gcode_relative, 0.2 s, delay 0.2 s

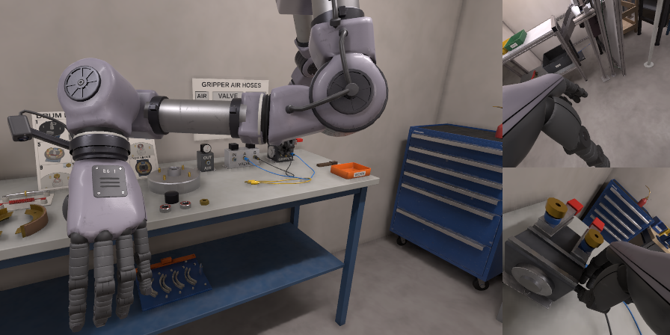R -8 -693 920, 0 1 -100, -85 -52 -1, 7, tips 15 38 123, 22 60 125, 5 60 124, -11 40 64, -27 38 57. L 285 451 1049, 21 0 -98, 58 -80 13, 96, tips 15 12 123, 26 -105 124, 5 -106 125, -16 -106 122, -40 -102 103. Base. Camera 79 724 1281, 5 -95 -30, -100 -6 3

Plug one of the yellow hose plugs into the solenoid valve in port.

T1 G91 G1 X-2.6 Y4.9 Z-0.1 A-0.1 B0.3 C-0.3 S21.9
T1 M100 (thumb) -1.1 1.6 -0.5
